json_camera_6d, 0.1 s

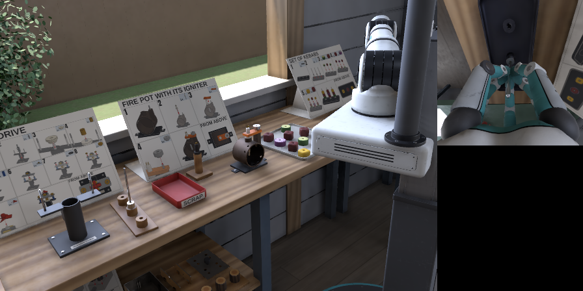R 695 -252 1848, 2 94 35, 33 -34 88, 4, tips 0 -12 144, 10 -3 143, 6 7 142, -6 6 142, -10 -4 143. Base. Camera 665, -7 -92 -40
{"arm": {"position": [0.695, -0.252, 1.848], "rotation": [-0.945, -0.091, 0.314, 0.326, -0.335, 0.884], "gripper": 0.004, "thumb": [0.000, -0.012, 0.144], "index": [0.010, -0.003, 0.143], "middle": [0.006, 0.007, 0.142], "ring": [-0.006, 0.006, 0.142], "little": [-0.010, -0.004, 0.143]}, "base": [0.000, 0.000, 0.000]}

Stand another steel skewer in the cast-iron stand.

{"arm": {"position": [0.695, -0.252, 1.848], "rotation": [-0.945, -0.091, 0.314, 0.326, -0.335, 0.884], "gripper": 0.006, "thumb": [0.000, -0.013, 0.143], "index": [0.011, -0.003, 0.142], "middle": [0.006, 0.008, 0.142], "ring": [-0.006, 0.007, 0.141], "little": [-0.012, -0.004, 0.142]}, "base": [0.000, 0.000, 0.000]}
